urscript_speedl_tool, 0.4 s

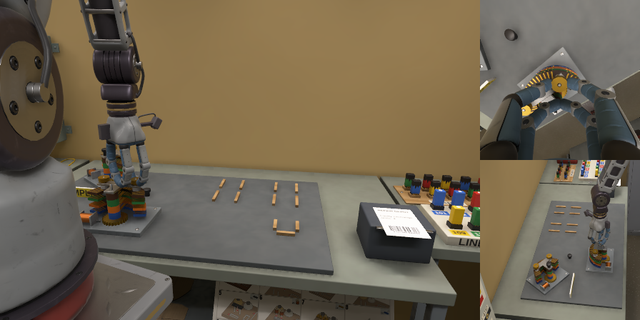R -251 274 695, -1 100 -1, 71 0 -70, 18, tips 18 -18 147, 18 17 146, -18 5 142, -18 -5 142. Base. Camera 388, 0 31 95, 100 -1 0

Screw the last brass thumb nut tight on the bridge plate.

speedl(in_tool([0.001, -0.003, 0.000, -0.01, 0.01, 0.29]), a=5)
rq_move(249)
set_thumb([0.000, 0.000, 0.000])
set_index([0.000, 0.000, 0.000])
set_middle([0.000, 0.000, 0.000])
set_ring([0.000, 0.000, 0.000])
set_base([0.000, 0.000, 0.000])
